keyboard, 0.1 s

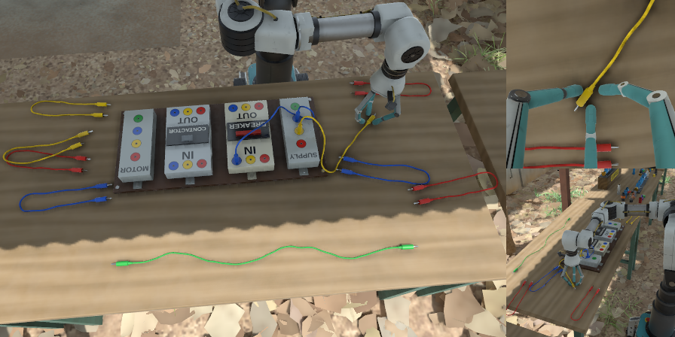R 328 858 584, 0 100 0, -81 0 58, 26, tips 0 -19 200, 17 10 200, -16 10 199. Base. Camera 876, -2 90 44, 100 2 0

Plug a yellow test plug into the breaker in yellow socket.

> f3
